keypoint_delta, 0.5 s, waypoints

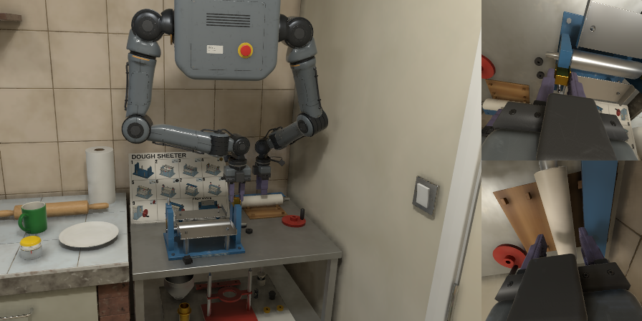R 123 684 1837, 0 100 0, -26 0 97, 61. L 6 592 1489, 0 100 0, -97 0 -26, 27. Base. Camera 761, 1 29 96, 100 -4 0

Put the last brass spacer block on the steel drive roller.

R500543500 L500543500527500506475500492 B500500500
